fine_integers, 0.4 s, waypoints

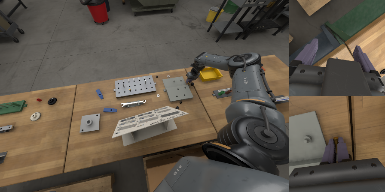R 337 -721 15, 0 0 -100, -51 -86 0, 11. L 314 474 120, 27 22 -94, 91 28 32, 94. Base. Head -41 63. Camera 207 -42 778, 34 -30 -89, -66 -75 0
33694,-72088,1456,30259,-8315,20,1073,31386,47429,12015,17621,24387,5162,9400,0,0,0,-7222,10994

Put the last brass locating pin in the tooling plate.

36373,-74252,2129,30279,-8332,-24,776,31408,47412,12019,17620,24385,5162,9400,3,7,0,-7198,10995
